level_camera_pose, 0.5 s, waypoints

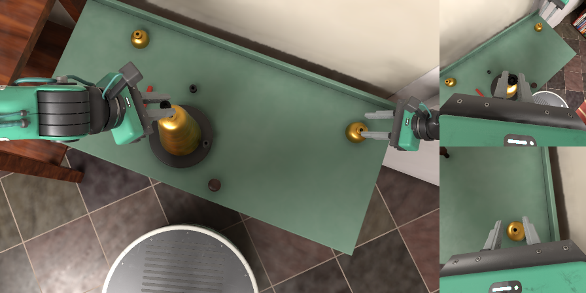R 374 985 197, -63 76 15, 24 1 97, 38. L -96 734 183, 60 76 24, 36 1 -93, 18. Base. Camera 1081, 1 99 14, 100 -1 0
R593746299437576515524501597038 L476683296560576524536501407018 B500500500

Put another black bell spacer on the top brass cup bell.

R593749299 L476691296560576524536501407000
